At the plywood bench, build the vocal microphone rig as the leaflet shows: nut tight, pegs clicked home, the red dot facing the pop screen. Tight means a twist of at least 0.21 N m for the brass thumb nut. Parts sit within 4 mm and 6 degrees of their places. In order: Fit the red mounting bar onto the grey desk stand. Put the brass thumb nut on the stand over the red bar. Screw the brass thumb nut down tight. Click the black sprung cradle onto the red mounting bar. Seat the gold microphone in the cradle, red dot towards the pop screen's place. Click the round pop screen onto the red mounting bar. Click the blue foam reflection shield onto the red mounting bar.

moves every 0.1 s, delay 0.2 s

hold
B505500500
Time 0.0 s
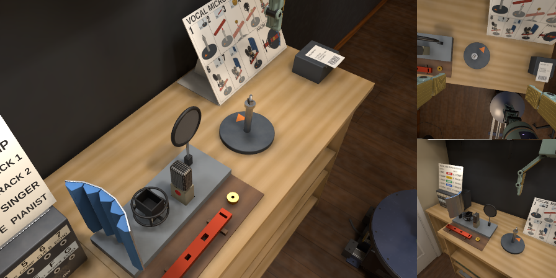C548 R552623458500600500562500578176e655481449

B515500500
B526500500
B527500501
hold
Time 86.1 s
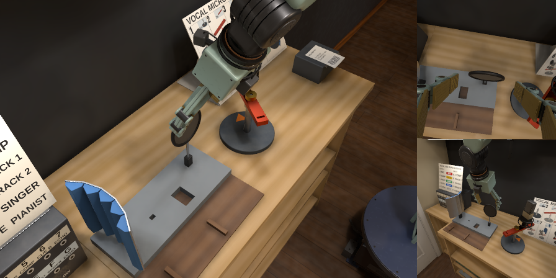C548 R495660412466590526561500580132e611508415

R490526507
R491524507
R492523507
R491523507
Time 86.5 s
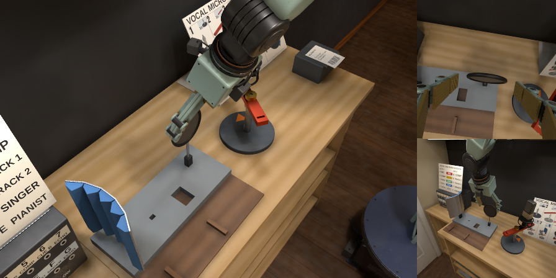C548 R491670414467591525561500580132e605513415

R492521507
R493518504
R496511502
hold
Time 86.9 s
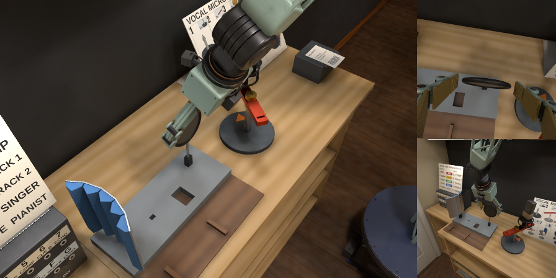C548 R488677417467591525561500579132e599519416

hold
hold
hold
R500500500500500500460
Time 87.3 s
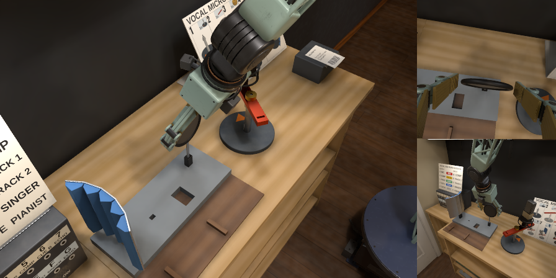C548 R488678417466591525560501580132e599520416

R500500500500500500460
R500500500500500500460
hold
R500500500500500500460
R500500500500500500490
R500499500500500500490
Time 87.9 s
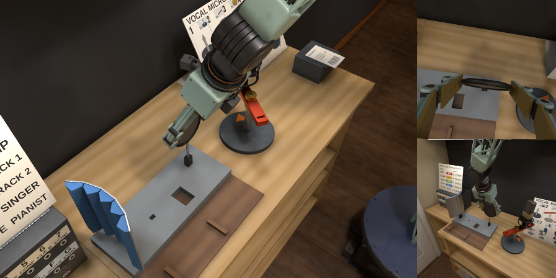C548 R488678417466591525560501580113e599520416

R500494500500500500490
R500489500
R500485500
R500486500
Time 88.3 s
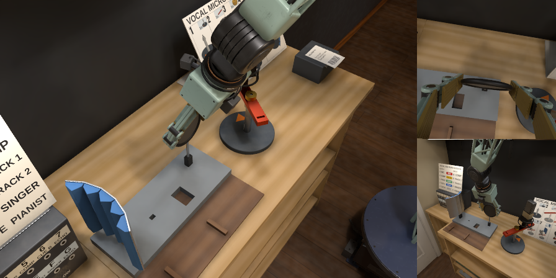C548 R488677417466591525560501580112e600518416

R500487500
R500488500
hold
R500497500
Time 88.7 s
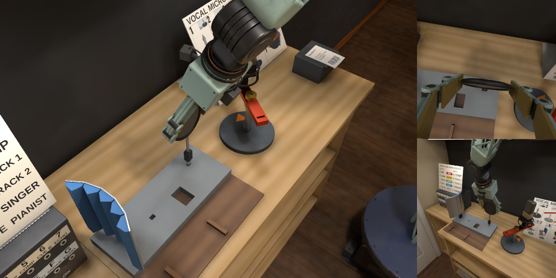C548 R488671417466591525560501580112e602516417

hold
R500500500
R500498500
R500489500500500502500
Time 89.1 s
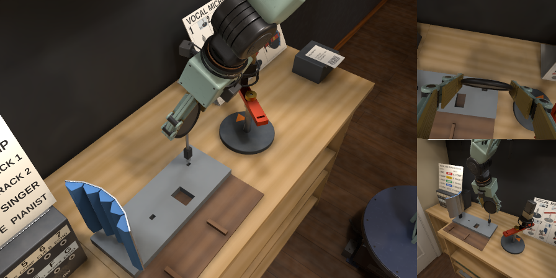C548 R488670417466591525560501580112e603515417

R500475501500500504500
R501460503500500506500
R501450508500501506500
R503447517500503506500
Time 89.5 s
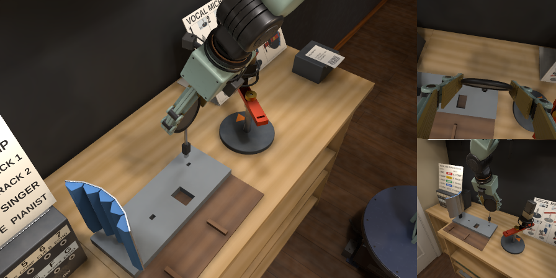C548 R488661417462589525560504580112e608510418

R504450527500505506500
R506460539499508506500
R508469549499511505500
R508479556498512503500
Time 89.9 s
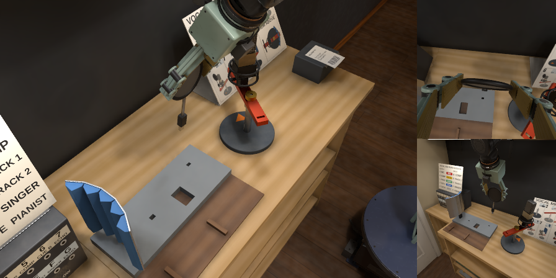C548 R490641427456586526565510576112e620498425

R510488560498513501500
R510494562499514501500
R512496562499514501500
R518496559499515499500
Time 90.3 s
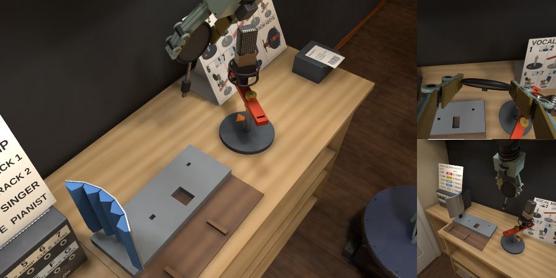C548 R494635451457585530576516563112e625494436

R527496556499515497500
R537496547500515494500
R544497539500515491500
R545502531501514489500
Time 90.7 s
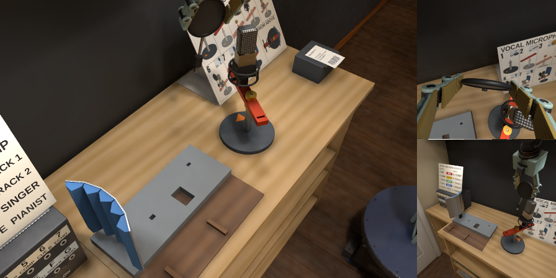C548 R507633476468588536589514544112e628491445

R540508524501512488500
R526516515501508490500
R512520506501505493500
R503517501
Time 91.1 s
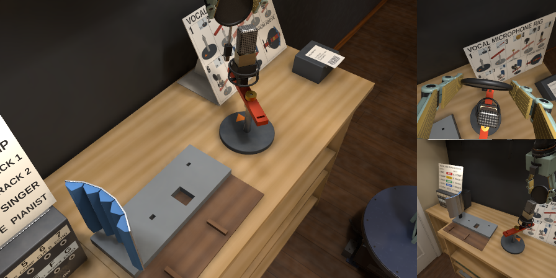C548 R520637485485591539595503531112e629490448

R500511499
R500505499
R500503499
hold
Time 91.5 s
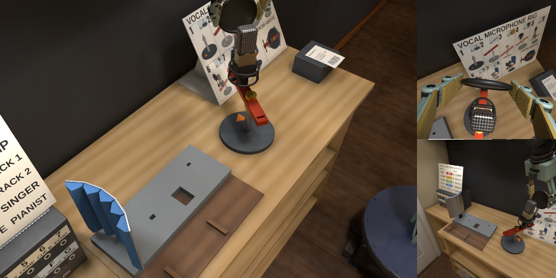C548 R520641485487591540596500530112e625493448

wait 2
R500502500
R500504499500499499500
R500506499
R500506499
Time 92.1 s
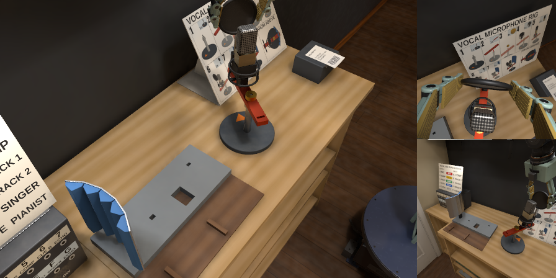C548 R521642485487591540595501530112e625493448

R500507500
R500507500
hold
hold
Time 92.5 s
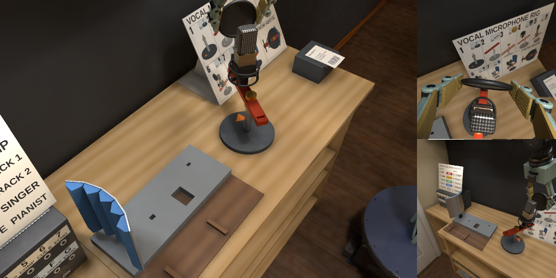C548 R520645485487591540595500531112e623495448

R501500500
hold
hold
hold
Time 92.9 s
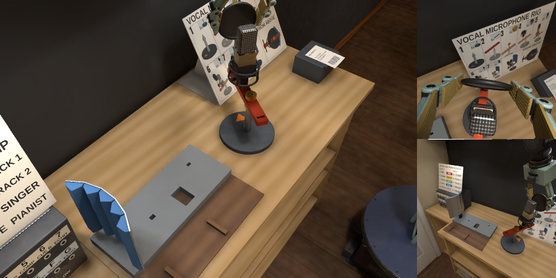C548 R520646485487591540595500531112e623495448

R500505500
R500511500
R500514500
R500513500
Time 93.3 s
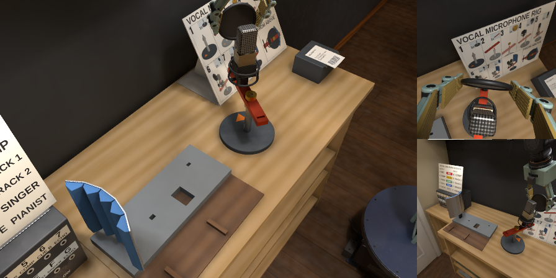C548 R521648485487591540595500530112e622495448

R500514500
R500519499
R500520499
hold
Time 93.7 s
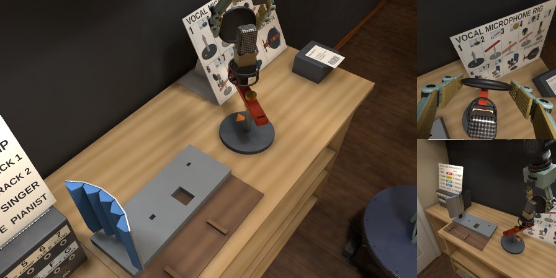C548 R521649485487590541595500530112e621496448

hold
hold
R500507500
R499500500
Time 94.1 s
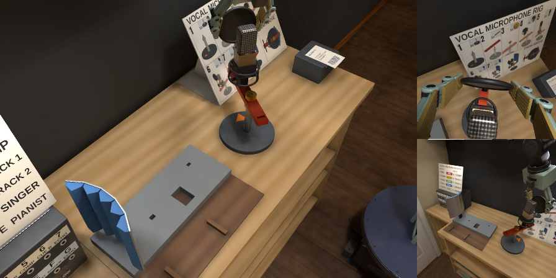C548 R521650485487590541595500530112e620496448

R500498500
hold
R499498499
hold
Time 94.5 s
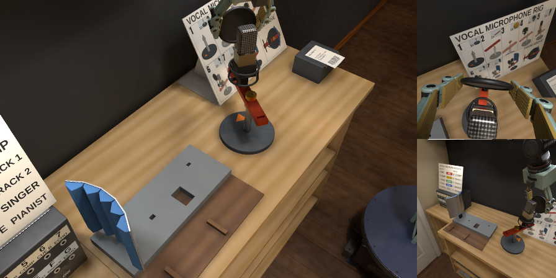C548 R521650485487591540595500530112e621496448

hold
hold
hold
hold
R499498499500500500520
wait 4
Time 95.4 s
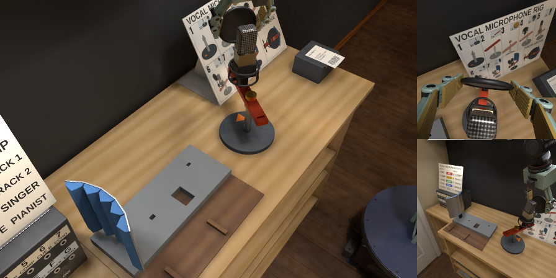C548 R521650485487591540595501530116e621496448

hold
R501494498
R503483493
R505469486
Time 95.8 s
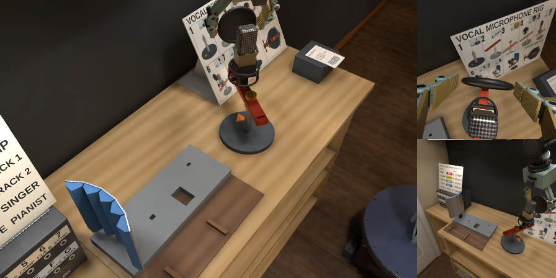C548 R521649485487591540595500530132e622496448

R506458481
R502459472499499499495
R496469459498497497500
R487486447498495496488
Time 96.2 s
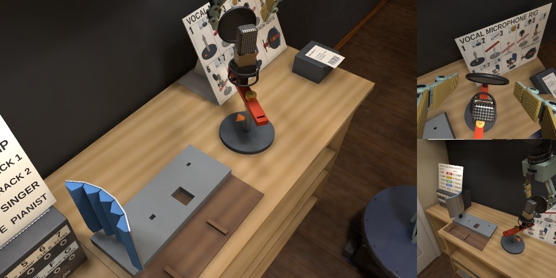C548 R522636479486591540595501531132e631489444

R482499440497493496500
R479506439497493497493
R476508440496492497500
R474508439496492497493
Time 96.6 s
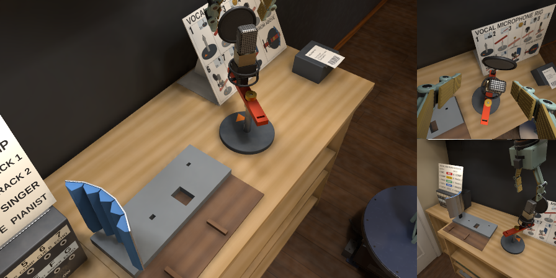C548 R517630457487592536592498538117e628492435

R472508440495492497500
R471508441495492498493
R468509443495491498500
R466508444495491499493
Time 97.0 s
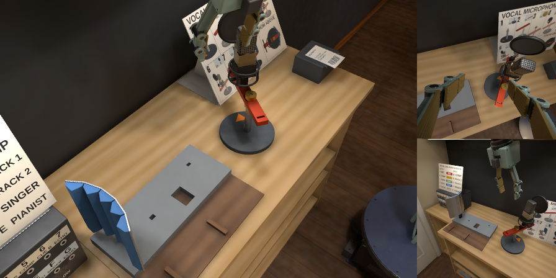C548 R507632433488594531588495548102e618500425

R464509444495491499500
R464508445495492499494
R463508445495491499500
R463508445495491499493
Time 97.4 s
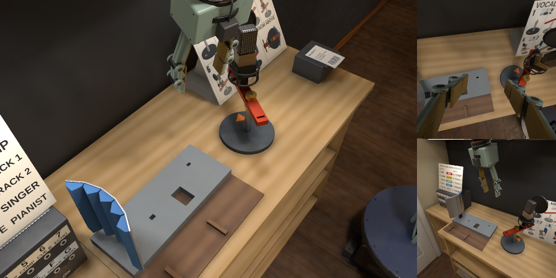C548 R493635410489596525582495558088e607511415

R463509445495491500500
R463509446495492500493
R463509446495492501500
R464509447495491501493
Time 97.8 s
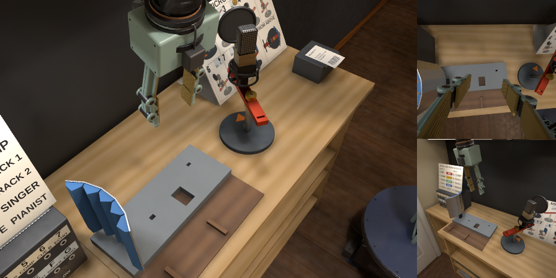C548 R479638388489598519574495567074e595528405

R465508449496492501500
R468509454496493501495
R472512461496494501500
R476513468497494501500
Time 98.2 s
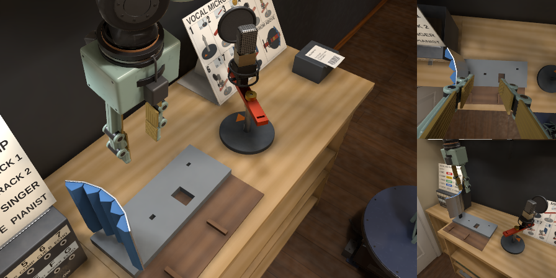C548 R465640367489599513567498575059e583550395

R479516476497495501500
R485521485
R492520495
R496512499
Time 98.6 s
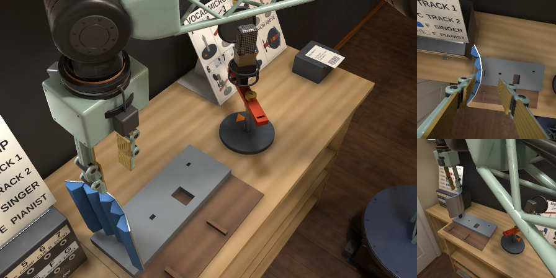C548 R456645354489599509561500579057e575572390

hold
hold
hold
R498510500
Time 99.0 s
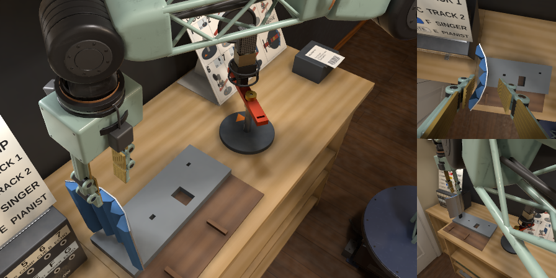C548 R455649354489599508561501579057e575572390

R497520501
R496527502500499501500
R497524502
R498520502499500501500
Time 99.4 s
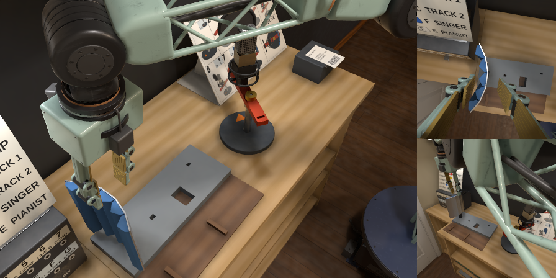C548 R454655354489599508561501579057e574573390

R497518501
R498512501
hold
hold
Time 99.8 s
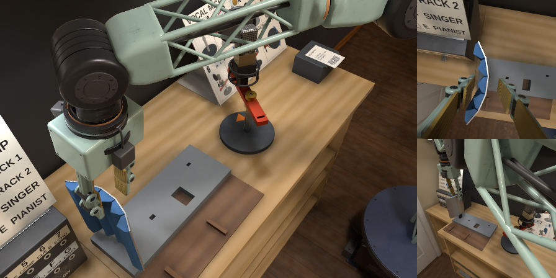C548 R453663355488599507560502580057e574574391

hold
hold
R500500500500500500460
R500500500500500500460
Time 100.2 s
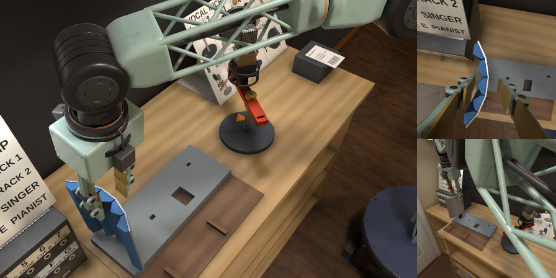C548 R453663355488599507560502580057e574573391

R500500500500500500460
R500500500500500500460
R500500500500500500460
hold
hold
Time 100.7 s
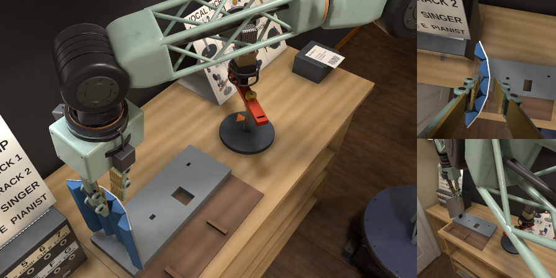C548 R453663355488599507560502580023e574573391

hold
R500499500
R500494500
R500489500
R500484500
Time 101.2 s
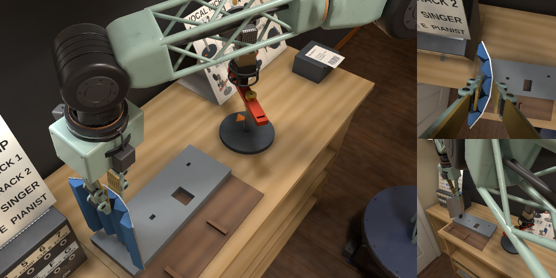C548 R453663355488599507560502580022e574573391

R500484500
R500485500
R500487500
R500492500
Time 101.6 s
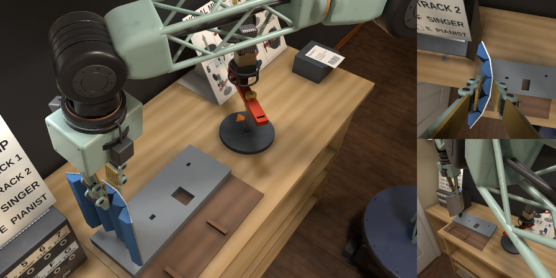C548 R453658355488599507560502580022e574573391

hold
hold
R507496508500505500500
R516492516499512500500
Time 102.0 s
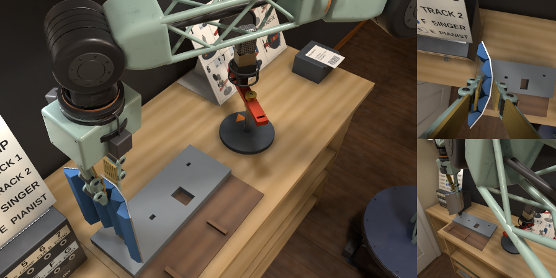C548 R453655355488599507560502580022e574573391

R525486525497518499500
R530484529496522499500
R534483534497525497500
R536481535498526497500
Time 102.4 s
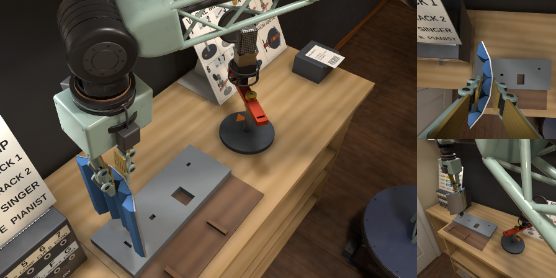C548 R461652363489599507577504564022e581552397

R536482535498526497500
R536483535499527497500
R536483535499527496500
R535483535499527496500
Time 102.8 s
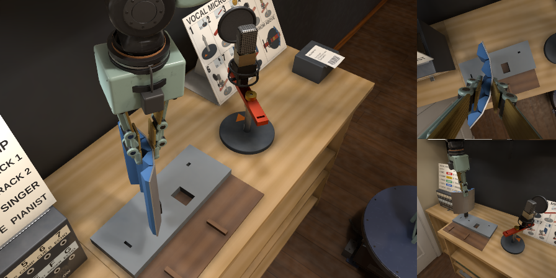C548 R474646376492599506593505535022e592531406

R535483536499527496500
R536482535500526496500
R536483535500526496500
R535483535501527497500
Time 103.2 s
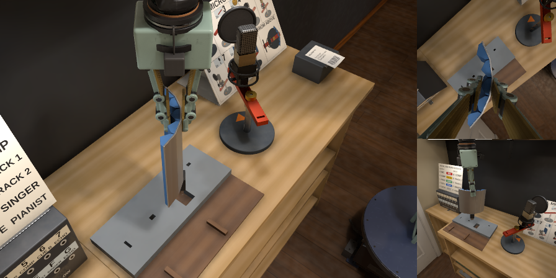C548 R489639390497600506600503497022e602517415

R535483535501527497500
R534483535501527496500
R534483535501527496500
R534483535501527496500
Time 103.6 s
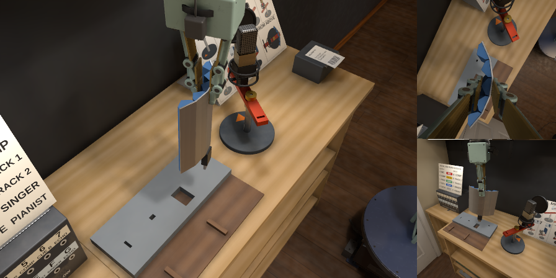C548 R504632405501600506592502460022e612505424

R535483535502526497500
R535482535502526497500
R535482535503526497500
R534483535503527496500
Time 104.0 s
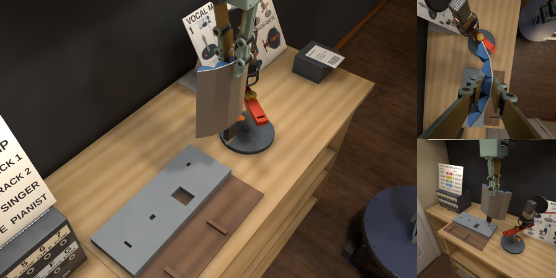C548 R518626419506600505570500429022e623495432

R532489534503525496500
R529495531503523496500
R519506520503515497500
R508515509502507498500
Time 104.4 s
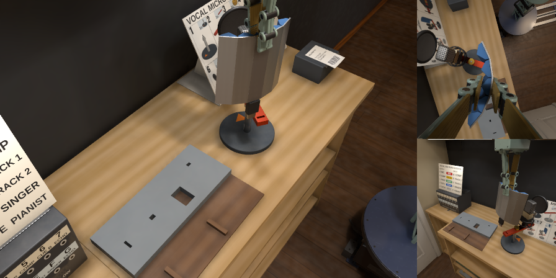C548 R532621433510599504540500408022e632489439

R500516501
R499510500
R499504500
R499503500
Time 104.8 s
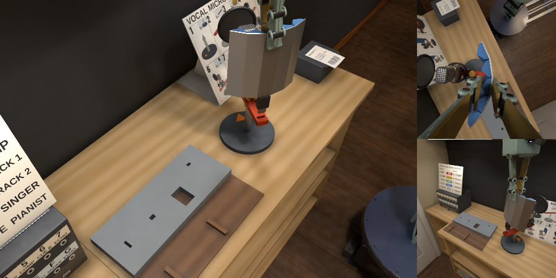C548 R536626437513599505530501405022e630490439

hold
hold
hold
R501503501
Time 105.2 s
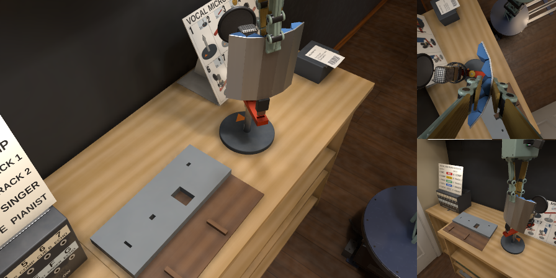C548 R536627437513599505530501405022e630490439

R501507501
R501509501
R500508500
R500505500
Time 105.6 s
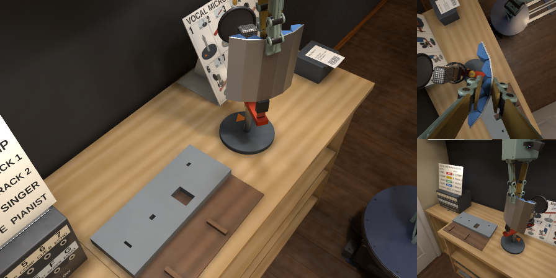C548 R536629437513599505530501405022e629490439

hold
hold
hold
R500504500
R500509500
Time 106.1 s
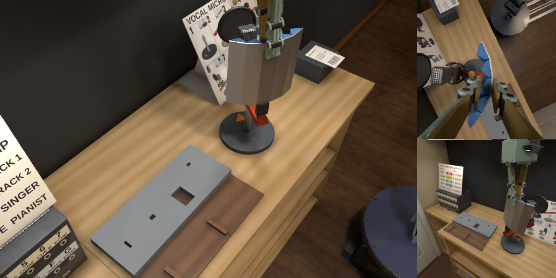C548 R536631437513599505530501405022e629491439

R500513500
R500512500
R500512500
R500515500
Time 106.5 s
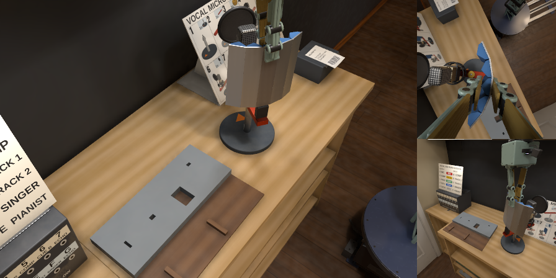C548 R536634437513599505530501405022e627492439

R501516501
hold
hold
R501507501
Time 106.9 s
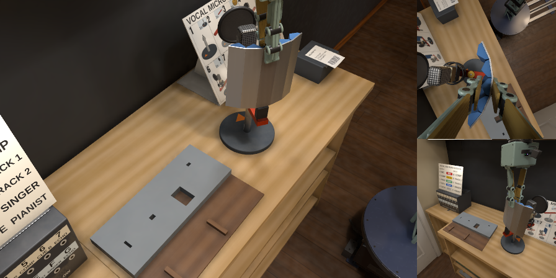C548 R536634437513599505530501405022e627492439

R501499501
R501497501
hold
hold
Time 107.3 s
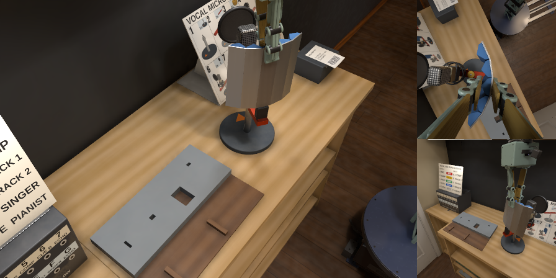C548 R536634437513599505530501405022e627492439

R501498500500499500534
hold
hold
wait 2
R500500500
